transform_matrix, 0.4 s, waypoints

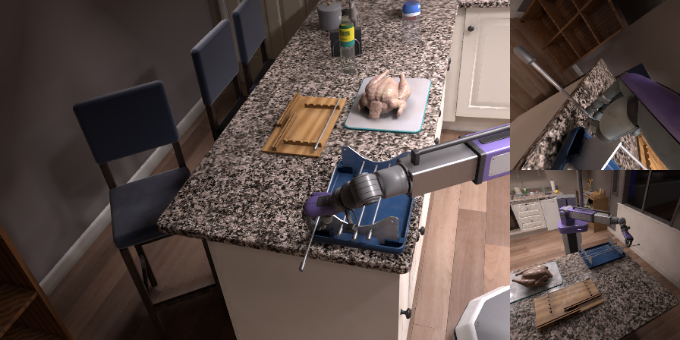R 583 534 97, 27 -16 -95, 90 40 19, 3, tips 15 38 122, 24 56 122, 6 55 123, -8 29 69, -17 31 61. Base. Camera -37 1338 1072, 57 -57 -59, -77 -61 -16
matrix: -0.347 0.899 0.267 0.583 0.905 0.396 -0.157 0.534 -0.247 0.187 -0.951 0.097; gripper: 0.003; thumb: 0.015 0.038 0.122; index: 0.024 0.056 0.122; middle: 0.006 0.055 0.123; ring: -0.008 0.029 0.069; little: -0.017 0.031 0.061
base: 0.000 0.000 0.000

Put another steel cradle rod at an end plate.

matrix: -0.323 0.892 0.315 0.592 0.845 0.422 -0.329 0.509 -0.427 0.160 -0.890 0.091; gripper: 0.000; thumb: 0.014 0.044 0.120; index: 0.023 0.053 0.121; middle: 0.006 0.051 0.121; ring: -0.008 0.029 0.068; little: -0.017 0.030 0.063
